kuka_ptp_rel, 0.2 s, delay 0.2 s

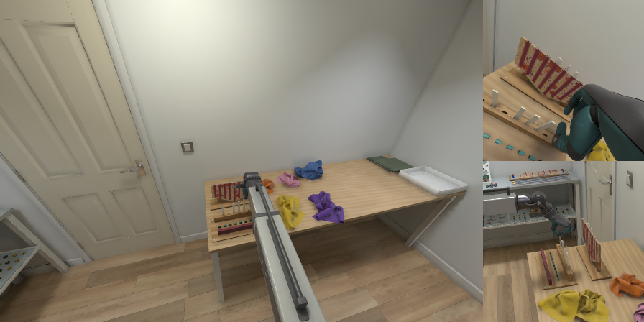R joints 5 91 134 0 -57 1, 761 -46 994, -6 1 -100, 99 -9 -6, 3, tips 17 32 104, 18 64 105, 6 36 86, -8 31 79, -18 32 70. Torso joints 690. Base. Camera 42 150 1694, 83 -20 -51, -23 -97 0

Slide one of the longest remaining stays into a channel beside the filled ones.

PTP_REL {A1 -0.02, A2 -1.79, A3 0.9, A4 -0.29, A5 1.77, A6 0.06}
GRIP(0.0)
SET_thumb({thumb_x 0.0, thumb_y 4.0, thumb_z 0.0})
SET_index({index_x 0.3, index_y -4.2, index_z -0.5})
